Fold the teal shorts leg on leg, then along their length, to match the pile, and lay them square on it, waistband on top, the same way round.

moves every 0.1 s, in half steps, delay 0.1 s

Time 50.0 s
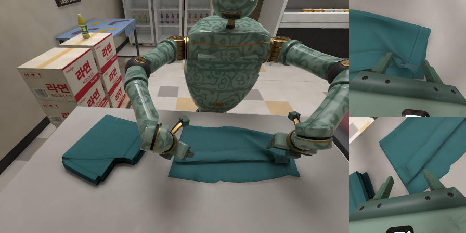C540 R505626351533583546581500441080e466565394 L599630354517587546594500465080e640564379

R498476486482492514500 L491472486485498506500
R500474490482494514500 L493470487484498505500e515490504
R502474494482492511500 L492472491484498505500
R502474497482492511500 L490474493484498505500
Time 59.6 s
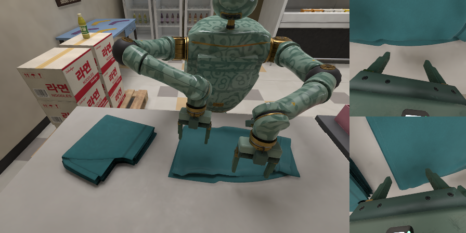C540 R517627366497599489597500475091e456552403 L559628329497599488597500477091e620568377

R547504571506500499500 L478502519506502499500
R558506569507500498500 L471504521506502499500
R567508564507500498500 L465508523507502498500
R572510557507500498500 L462510524507502498500
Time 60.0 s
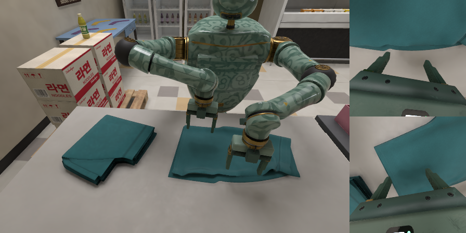C540 R526627381498600493597500474091e460552400 L554629333498600492597500476091e616568377

R573510546507500498500 L466510522506500499500
R570512533507500498500 L470508520506500499500
R561514522 L477510517
R553514513503498500500 L482510514503500500500
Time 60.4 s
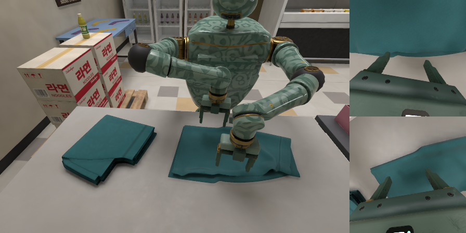C540 R542630391499600497597501474091e473554393 L547631337499600497597500475091e608569378

R550514508 L486508512
R544514506501500498500 L490508510503500500500
R535514504502500497500 L494508508
R529512502 L495506506
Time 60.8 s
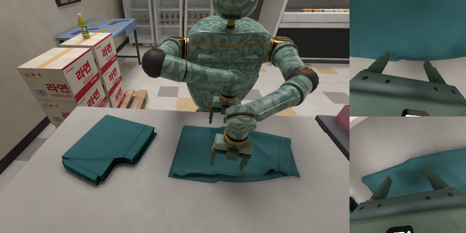C540 R552633393499600499597501475091e484557389 L543634340500600499597500475091e605571378

R519508502 L496504505
hold
hold
hold
